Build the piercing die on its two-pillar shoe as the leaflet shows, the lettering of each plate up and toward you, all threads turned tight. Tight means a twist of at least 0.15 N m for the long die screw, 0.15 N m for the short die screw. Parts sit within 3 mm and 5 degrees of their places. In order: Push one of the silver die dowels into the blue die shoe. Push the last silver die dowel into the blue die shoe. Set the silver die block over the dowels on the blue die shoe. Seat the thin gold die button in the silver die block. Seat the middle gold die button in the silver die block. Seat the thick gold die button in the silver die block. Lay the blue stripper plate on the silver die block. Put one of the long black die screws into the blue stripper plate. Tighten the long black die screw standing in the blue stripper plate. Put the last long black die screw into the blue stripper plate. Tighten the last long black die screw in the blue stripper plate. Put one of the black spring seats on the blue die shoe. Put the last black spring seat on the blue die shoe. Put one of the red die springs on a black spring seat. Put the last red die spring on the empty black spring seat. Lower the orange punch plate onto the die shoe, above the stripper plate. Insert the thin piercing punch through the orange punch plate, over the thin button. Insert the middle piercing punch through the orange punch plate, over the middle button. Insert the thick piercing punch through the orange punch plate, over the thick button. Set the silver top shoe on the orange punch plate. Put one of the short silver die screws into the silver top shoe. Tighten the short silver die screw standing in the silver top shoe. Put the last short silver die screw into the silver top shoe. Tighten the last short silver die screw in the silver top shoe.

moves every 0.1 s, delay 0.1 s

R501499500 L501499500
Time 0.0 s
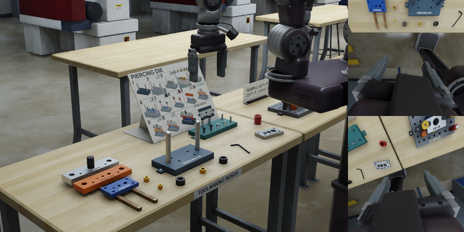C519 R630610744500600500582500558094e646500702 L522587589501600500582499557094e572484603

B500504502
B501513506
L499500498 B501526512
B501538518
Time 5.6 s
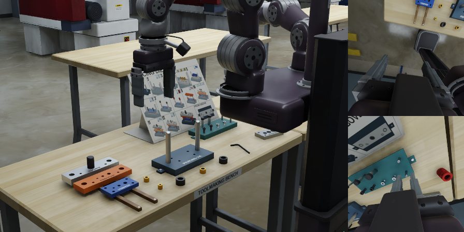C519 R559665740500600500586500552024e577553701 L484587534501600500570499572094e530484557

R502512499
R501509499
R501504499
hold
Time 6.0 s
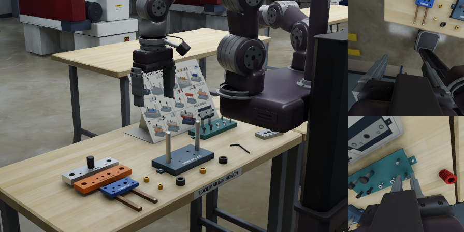C519 R559670739500600500586500552024e577557702 L484587534501600500570499571094e530484557

hold
R500499500500500500476
hold
hold
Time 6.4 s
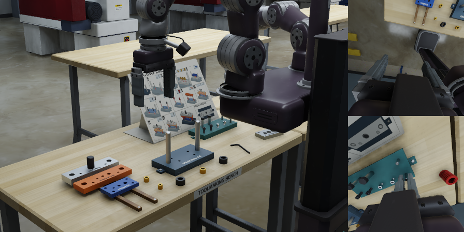C519 R559670739500600500586500552007e577557702 L484587534501600500570499572094e531484557

hold
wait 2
R501492499
R501483499
R501476499
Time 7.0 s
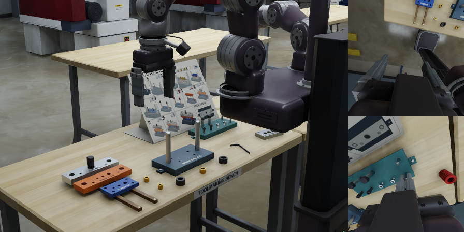C519 R559668739500600500586500552007e577556702 L484587534501600500570499571094e530484557

R499473497
R494474489499499500500
R487478478499497500500
R479485467500494500500
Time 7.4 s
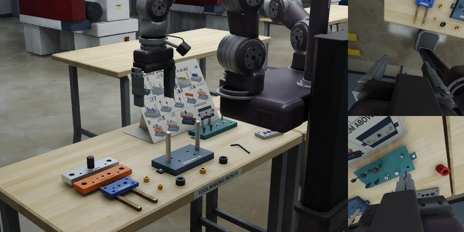C519 R557658736500600500585500553007e576546700 L484587534501600500570500572094e531484557

R474492459500493500500
R472497454499492500500
R471498454499490500500
R471499454500489500500
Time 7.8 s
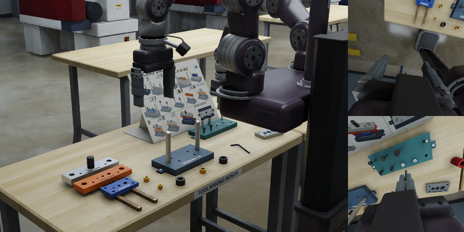C519 R546655719500600500579500562007e568538691 L484587534501600500570500571094e530484557

R471499454500489500500
R471499454499488501500
R471499454499487501500
R472500454499487500500
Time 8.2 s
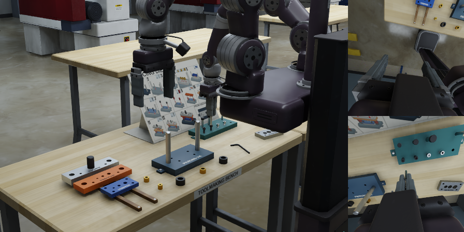C519 R533654700500600501567500574007e557535680 L484587534501600500570499571094e531484557

R471499454499487500500
R471499454499488501500
R471499454499488501500
R471499455500487501500
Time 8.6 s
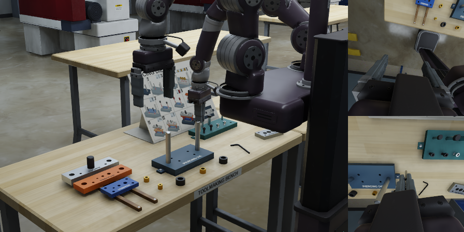C519 R520654680500600500552500585007e548535667 L484587534501600500570499571094e531484557

R471499455500488500500
R471499454499489500500
R471500454499490501500
R471501455499491501500
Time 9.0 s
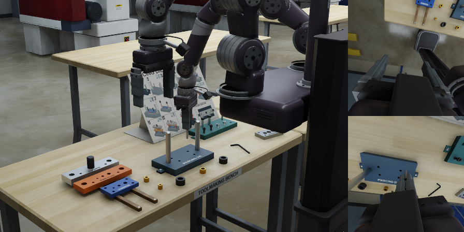C519 R509654663501600501538499592007e540536653 L484587534501600500570499571094e531484557

R472503456499492501500
R476509463499493501500
R482515471500495501500
R490515484
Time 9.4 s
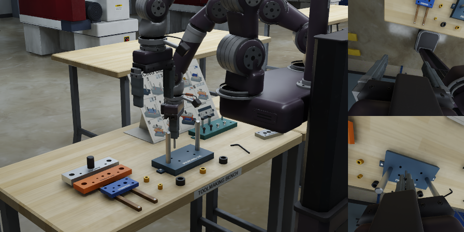C519 R496657644500600500526500597007e535541641 L484587533501600500570499571094e531484557

R497513494499499500500
R500508499
R501505500
hold
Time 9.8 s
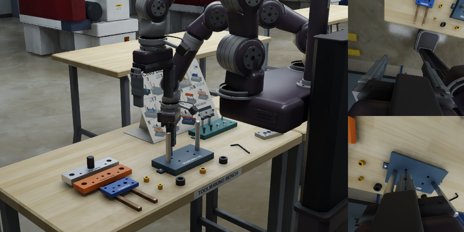C519 R494662641501600500525500597007e533547638 L484587534501600500570499571094e531484557

R501500500
hold
hold
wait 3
R502500501
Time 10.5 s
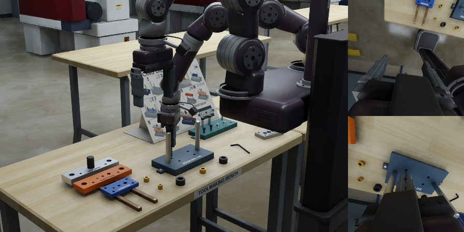C519 R494662641500600500525500597007e533548638 L484587534501600500570499571094e531484557

hold
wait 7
R501500500500500501500
R501501499
R501502499
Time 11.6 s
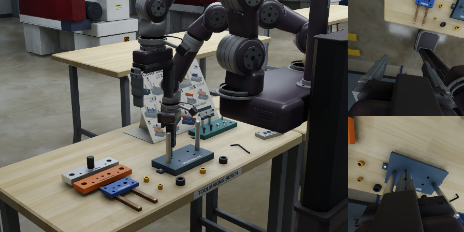C519 R494663641500600500525500597007e533548638 L484587534501600500570499571094e531484557

R501502500
R501502500
R501502500
R502503500
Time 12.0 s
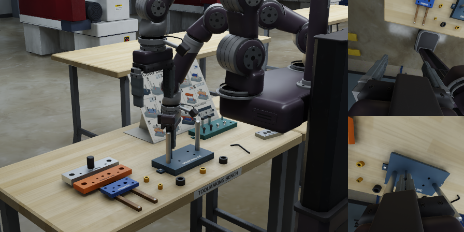C519 R494664641500600500525500597007e533549638 L484587534501600500570499571094e531484557

R502503500
R502505500
R502506500
hold
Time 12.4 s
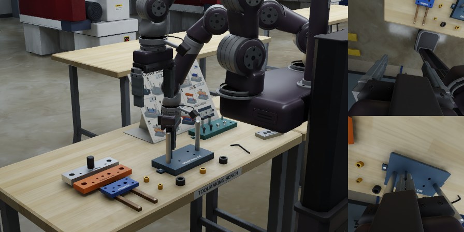C519 R494665641500600500525500597007e532550638 L484587533501600500570499571094e531484557

hold
R502500500
R502497500
R502496500
hold
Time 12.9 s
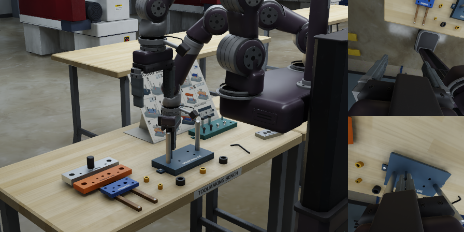C519 R494665641499600500525500597007e533550638 L484587534501600500570499571094e531484557

hold
R501497500
R501498500500500500510
hold
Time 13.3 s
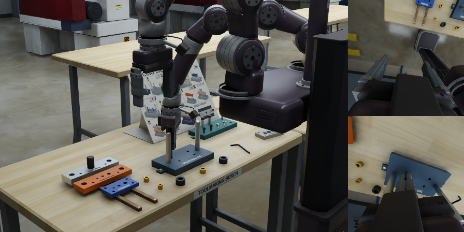C519 R494665641500600500525500597007e533550638 L484587534501600500570499571094e531484557

hold
hold
hold
R501496501
R501493501
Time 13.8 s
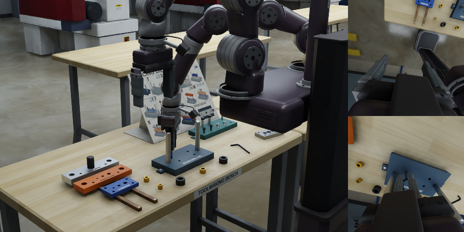C519 R494665641500600500525501597017e533550638 L484587534501600500570499571094e531484557

R501492501
R502493500
hold
R501498500
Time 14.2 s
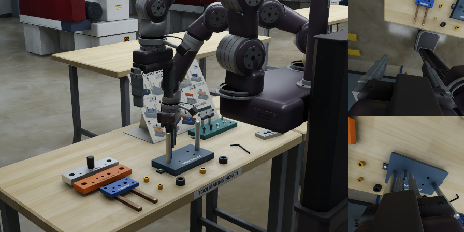C519 R494662641500600500525501597017e533548638 L484587534501600500570499571094e531484557

R501499500501500500483
hold
R501499500
hold
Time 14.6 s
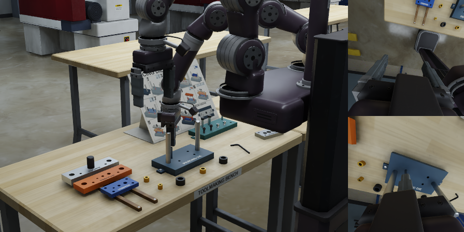C519 R494662641500600500525500597000e533547638 L484587534501600500570499571094e531484557

hold
R502503500
R502507500
R502508500
R503508500
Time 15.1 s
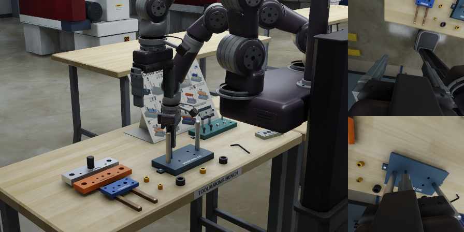C519 R493663641499600500525500597000e533549638 L484587534501600500570499571094e531484557

R505512500
R504514501
R504515501
R504516501
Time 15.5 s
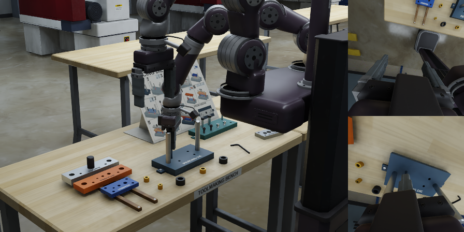C519 R494665641499600501525500597000e533550638 L484587533501600500570499571094e530484557

hold
hold
R504508501
R503504501
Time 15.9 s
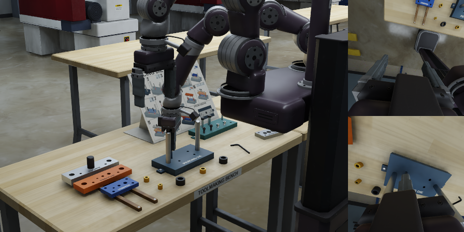C519 R494666641498600501525500597000e532551638 L485587533500600500570499571094e530484557

R503503501
hold
hold
R502500501
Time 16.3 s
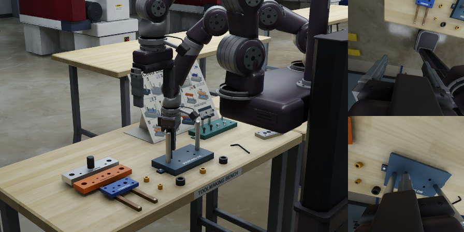C519 R494666641499600500525500597000e532551638 L484587533501600500570499571094e531484557

R501497501
R501490502
R503483505500501500500
R510481516500503500500
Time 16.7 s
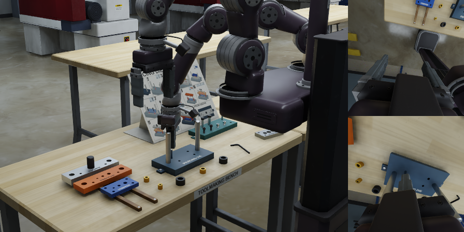C519 R494663641500600500525500597000e533549638 L484587534501600500570499571094e531484557

R516483528500505500524
R521489538500508500500
R524495545500510500500
R526498548500512499500
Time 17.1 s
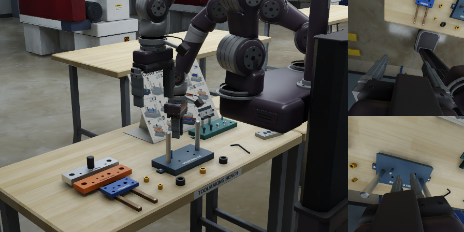C519 R501657654499600500534500594024e536542645 L484587533501600500570499571094e531484557

R526499549500513499500
R527499548500514500500
R527499548500515500500
R526499548501516500500
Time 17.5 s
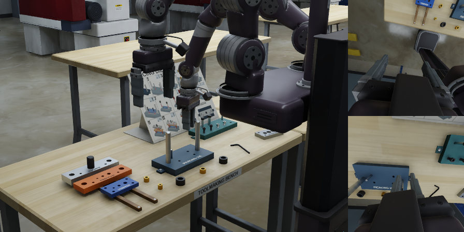C519 R512657675500600499552501586024e542539660 L484587534501600500570499571094e531484557

R526499549501516500500
R526499549501516500500
R526499548501517499500
R526500548501517499500
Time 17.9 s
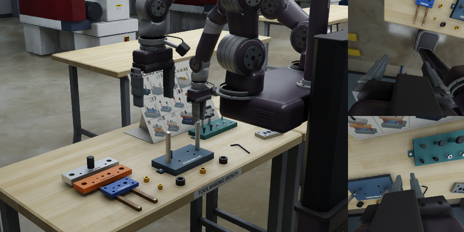C519 R522657696499600500570501571024e550539674 L484587534501600500570499571094e530484557

R527500549500516500500
R526499549501516500500
R526499548501515500500
R526499548501514500500
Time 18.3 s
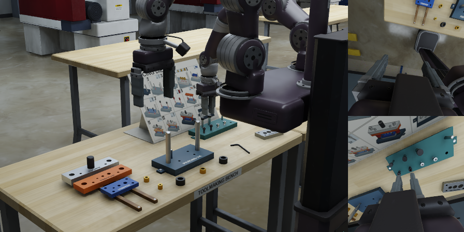C519 R533657716500600499585500552024e559542686 L484587534501600500570499571094e530484557

R526499548501514500500
R526500549501512499500
R525503547500510499500
R521509540501509500500
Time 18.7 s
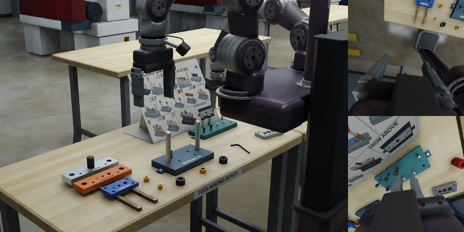C519 R544657737500600499594500535024e568548696 L484587534501600500570499571094e530484557

R517515530501506500500
R510515517501503500500
R504513506
R500508501501501500500
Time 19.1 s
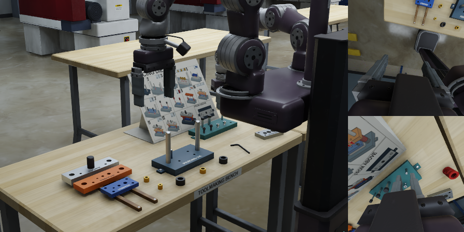C519 R550663748500600499596500528024e574559701 L484587534501600500570499571094e531484557

R500504500
hold
R500500499
R500500499
hold
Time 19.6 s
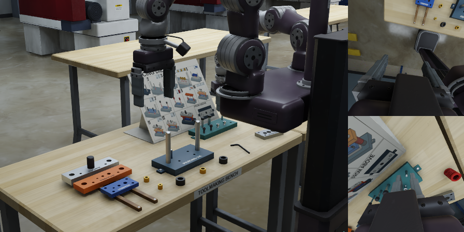C519 R550665748500600500596500527024e574562702 L484587534501600500570499571094e531484557

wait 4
R500499499
hold
hold
hold
R502505499
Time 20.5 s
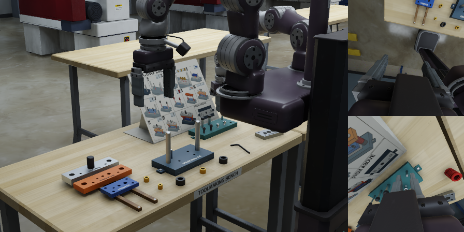C519 R550665748500600500596500527024e573562701 L484587534501600500570499571094e531484557

R503511498
R502513498
R501510499
R501505500
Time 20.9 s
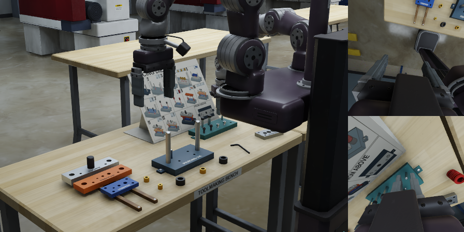C519 R550669748500600500596500527024e574565702 L484587534501600500570499571094e531484557

hold
hold
R500499499500500500476
R500499499
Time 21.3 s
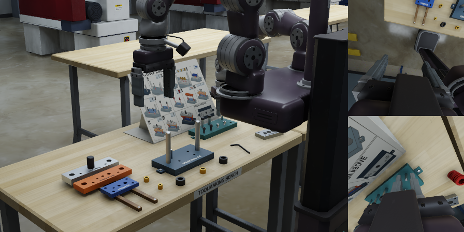C519 R550670748500600500596500527022e574567702 L484587534501600500570499571094e531484557

hold
hold
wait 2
R501491499
R501482499
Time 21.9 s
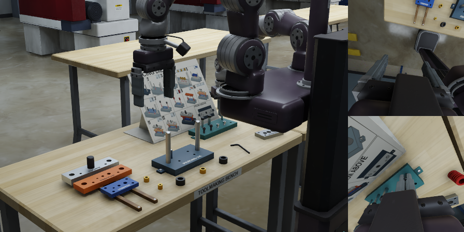C519 R550670748500600500596500527007e574567702 L484587534501600500570499571094e531484557

R501475499
R499471498500500500500
R493466491
R486465482
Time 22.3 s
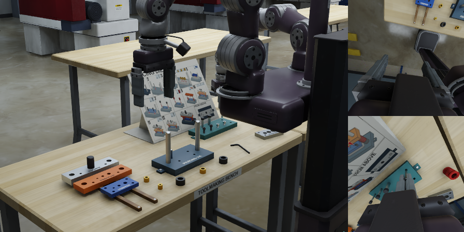C519 R550661748500600500596500527007e574558701 L484587534501600500570499571094e531484557

R477470472
R470478463
R468485458
R469490455
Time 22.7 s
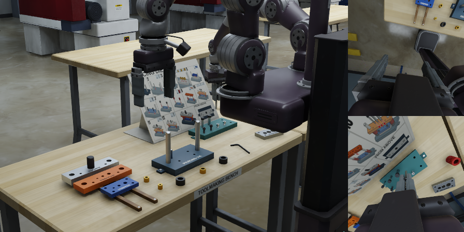C519 R541649737500600501596500527007e568543695 L484587534501600500570500572094e531484557

R471493454
R473495452
R475495451
R476495450
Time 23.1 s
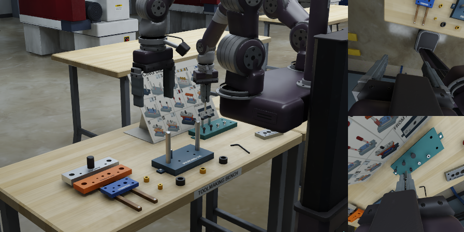C519 R528645717500600501596500527007e559536684 L484587534501600500570499571094e531484557

R478495449
R480496448e482488473 Le500500501
R482497448
R485499447
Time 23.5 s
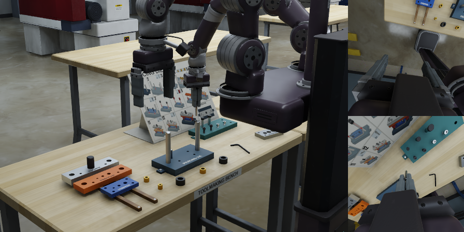C519 R518643696500600501596500527007e552531672 L484587534501600500570499571094e531484557

R487502446
R489506447
R492514448
R494522452
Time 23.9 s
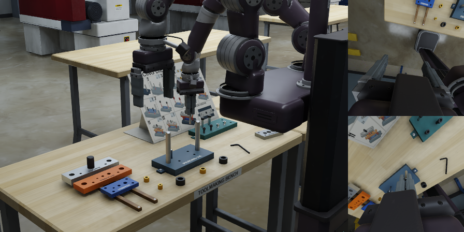C519 R511644673500600501596500527007e545529659 L484587534501600500570499571094e531484557

R496530463
R498534476
R501529488
R501519496
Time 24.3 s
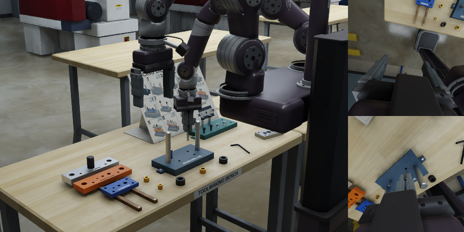C519 R509656657501600500596499527007e539537650 L484587533501600500570499571094e531484557

R501510499
R501505500
hold
hold
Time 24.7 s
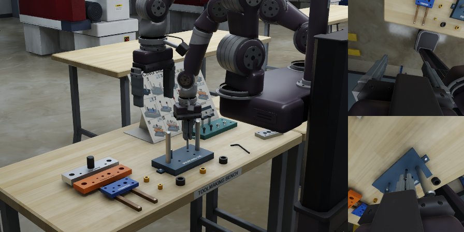C519 R509662656500600500596500527007e537542650 L484587534501600500570499571094e531484557

R502500500
hold
hold
R501499500
hold
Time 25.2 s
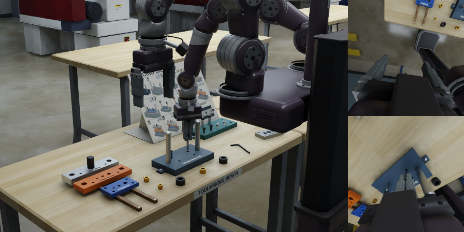C519 R509662656500600500596500527007e537542650 L484587534501600500570499571094e531484557

hold
hold
hold
hold
R502499501
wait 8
R502501500500500501500
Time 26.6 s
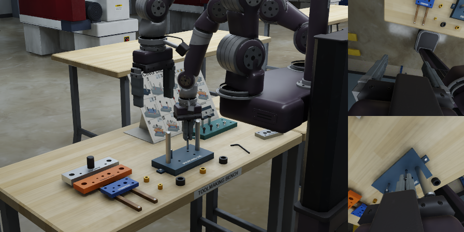C519 R509662657500600500596500527007e537542650 L484587534501600500570499571094e531484557

R503503499
R502503499500500501500
R501503500
R501502500
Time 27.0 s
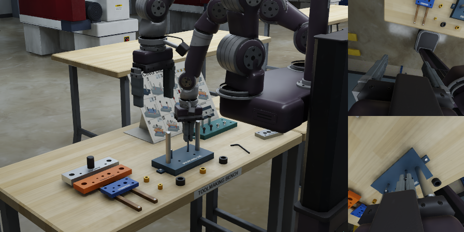C519 R509664656499600500596501527007e537543650 L484587534501600500570499571094e531484557

R502502500
R502503500
R502503500
R502504500
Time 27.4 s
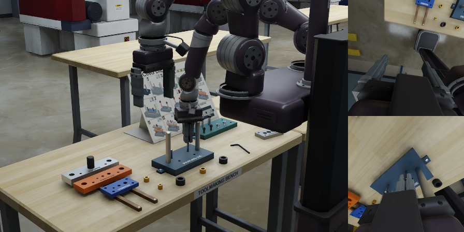C519 R509665656499600500596501527007e537544650 L484587534501600500570499571094e531484557

R502506500
hold
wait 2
R502500500
R502497500
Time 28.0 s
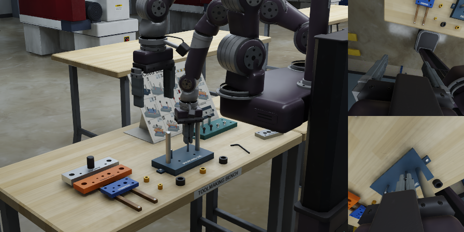C519 R509665656499600500596501527007e537545650 L484587533501600500570499571094e530484557

R502496500
hold
hold
R501497500
